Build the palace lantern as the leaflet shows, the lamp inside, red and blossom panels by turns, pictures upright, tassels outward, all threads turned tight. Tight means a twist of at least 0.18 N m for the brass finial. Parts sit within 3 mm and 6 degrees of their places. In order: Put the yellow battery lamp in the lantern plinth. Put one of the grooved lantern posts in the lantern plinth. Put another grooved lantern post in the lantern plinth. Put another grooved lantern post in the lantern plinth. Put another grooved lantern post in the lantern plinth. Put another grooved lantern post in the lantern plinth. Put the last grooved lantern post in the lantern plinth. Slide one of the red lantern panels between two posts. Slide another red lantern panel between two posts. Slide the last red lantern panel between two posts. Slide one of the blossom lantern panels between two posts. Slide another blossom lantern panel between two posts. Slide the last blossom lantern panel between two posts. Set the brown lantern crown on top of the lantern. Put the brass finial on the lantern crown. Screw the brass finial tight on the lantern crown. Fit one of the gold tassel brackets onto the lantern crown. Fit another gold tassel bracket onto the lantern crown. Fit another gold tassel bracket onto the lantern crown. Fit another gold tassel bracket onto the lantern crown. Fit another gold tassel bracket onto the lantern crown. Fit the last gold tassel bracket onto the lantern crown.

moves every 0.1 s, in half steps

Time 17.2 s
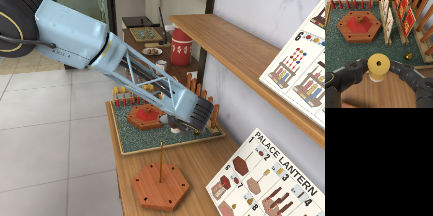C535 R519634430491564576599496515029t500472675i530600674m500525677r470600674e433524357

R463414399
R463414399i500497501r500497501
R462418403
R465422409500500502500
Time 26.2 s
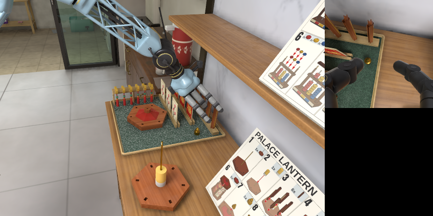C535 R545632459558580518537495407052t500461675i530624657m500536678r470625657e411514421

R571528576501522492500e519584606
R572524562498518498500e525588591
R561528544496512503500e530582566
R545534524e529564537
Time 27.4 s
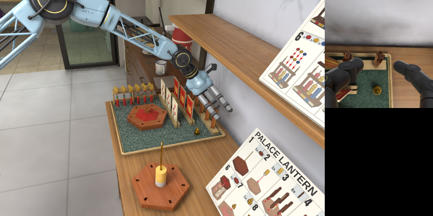C535 R563641473561579509523493403052t500461675i530624657m500536678r470625657e419537442

R513522492t500506500m500494500
R521536492502502500500t500509500m500491500
R524538496t500502500m500497500
R518528499t500511497i500496504m500483495r500495504
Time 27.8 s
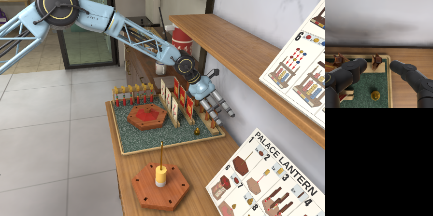C535 R567647472561579509523494403039t500467675i530624657m500529678r470625657e423542442

R508514499t500501500i500501500m500499500r500501500
R502502500t500503501m500499501r500501499
Rt500504500i500500499m500495500r500501500
Rt500514496i500496503m500478492r500494505
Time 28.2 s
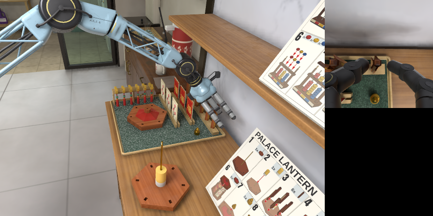C535 R568649472561579509523494403029t500471675i530623659m500523677r470624657e425543442

R500502500t500501501i500502498m500500501r500501500
R502504502t500500501m500504503
Rt500503500i500506495m500497500r500502499
R502504500t500516494i500500499m500476490r500494505
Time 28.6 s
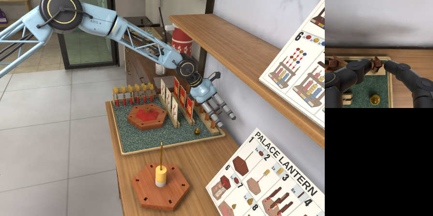C535 R568650472561579509523494403019t500476675i530621660m500518677r470624658e425544442

Rt500499501i500504497m500502501r500501499
R500500500t500501500i500502498m500500501r500502499
R500490500t500512496i500497502m500484493r500498502
R500472500t500522490i500492506m500468482r500493506
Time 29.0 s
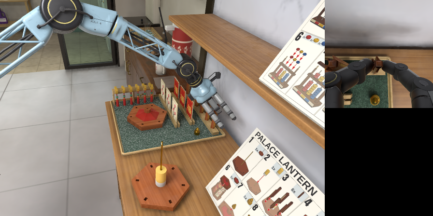C535 R568650472561579509523494403011t500479674i530622659m500513676r470623658e425544442

R493462493500500498500t500524489i500492506m500466481r500490508
R482466481501502496500t500524489i500492506m500466481r500492506
R468474459501502494500i500492505r500495504
R453478433502502491500i500492505r500498502
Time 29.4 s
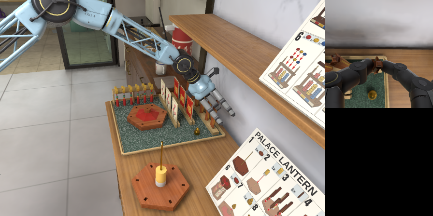C535 R565643468563577509522494403008t500481674i530611667m500512675r470609669e421536440

R441478409502502491500i500492505
R435478390503502493500i500492504r500499501
R436478384501500496500i500492504
R440478381i500493504
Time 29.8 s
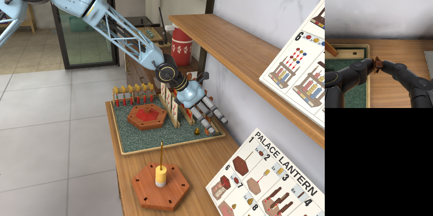C535 R552638447568573510521494402008t500481674i530601672m500512675r470608670e415518424

R447478386500498500500
R454482391i500495503
R460482393
R464484403499498504500
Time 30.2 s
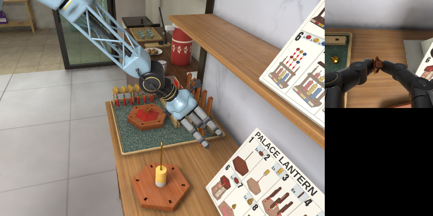C535 R542635424569572511521494402008t500481674i530596676m500512675r470608670e411506402

R467486410
R470488414
R471488420501500504500
R474488423501498504500
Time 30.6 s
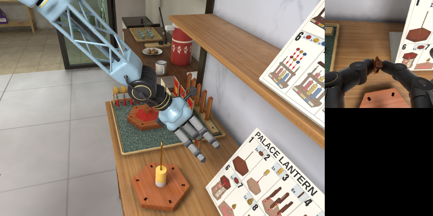C535 R535632405567573510522494403008t500481674i530595676m500512675r470608670e407500384

R475488427
R475490427499498504500
R475490431
R476492435501498504500
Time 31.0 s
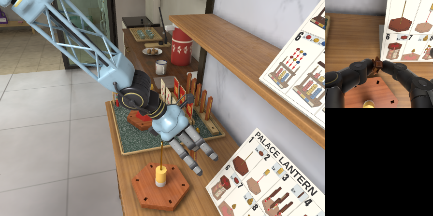C535 R530630391565575511523493403008t500481674i530595676m500512675r470608670e403497370

R476492433501498504500
R476492433
R474494438498498502500
R476496437499496504500
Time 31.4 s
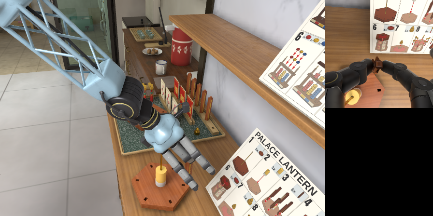C535 R525628377564576511525494403008t500481674i530595676m500512675r470608670e398496358

R476500445501494504500
R476510456501494504500
R471528473499492504500
R462550495499488504500
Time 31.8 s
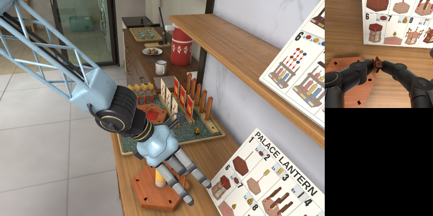C535 R520630368562578513528494404008t500481674i530595676m500512675r470608670e395496346

R462560505500488502500
R471558507
R485540507500496500500
hold
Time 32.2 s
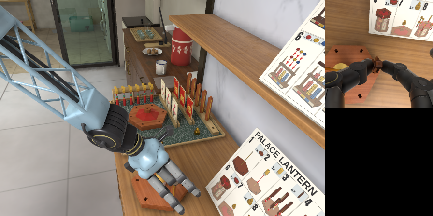C535 R513642369560579517535494406008t500481674i530595676m500512675r470608670e399500339

R498504498
hold
hold
R496504503
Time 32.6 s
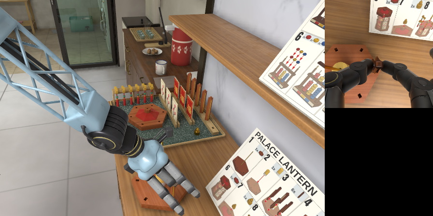C535 R513643369559579517535494407008t500481674i530595676m500512675r470608670e399501339

R494508503500502500500
R496510501
R498508500
R498506500
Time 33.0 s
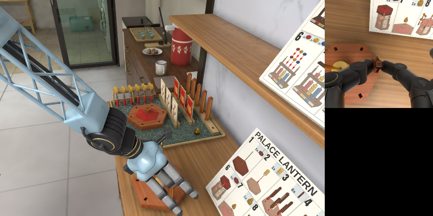C535 R512644369560579516534494406008t500481674i530595676m500512675r470608670e400501339

R498506500
R500506500
R500508500
R500510500
